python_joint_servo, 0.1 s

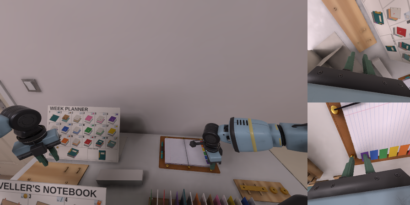R joints 107 64 -114 102 79 -75 -27, 423 -422 26, -11 -17 -98, 92 -38 -4, 27. L joints 118 41 -103 83 96 -83 62, 566 277 174, 0 0 -100, 37 -93 0, 24. Torso joints 454. Base. Camera 170 -27 596, 83 -27 -49, -31 -95 0
right.servo_j([1.869, 1.117, -1.988, 1.774, 1.374, -1.311, -0.466])
right.gripper.move(0.027)
left.servo_j([2.059, 0.724, -1.801, 1.445, 1.682, -1.442, 1.079])
left.gripper.move(0.024)
torso.move(0.454)
base.move(0.000, 0.000, 0.000)

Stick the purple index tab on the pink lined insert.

right.servo_j([1.887, 1.132, -1.977, 1.793, 1.384, -1.339, -0.471])
left.servo_j([2.061, 0.725, -1.800, 1.447, 1.682, -1.442, 1.080])
